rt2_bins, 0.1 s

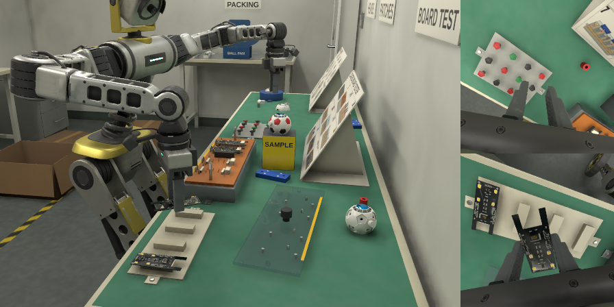R 419 -446 896, 0 0 -100, -68 74 -1, 42. L 380 380 981, 0 0 -100, 56 -83 0, 28. Base. Camera 834 -1162 1291, -36 87 -33, 93 38 0

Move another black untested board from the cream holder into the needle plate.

0 126 142 143 129 130 160 172 128 128 128 128 128 128 190 128 128 128
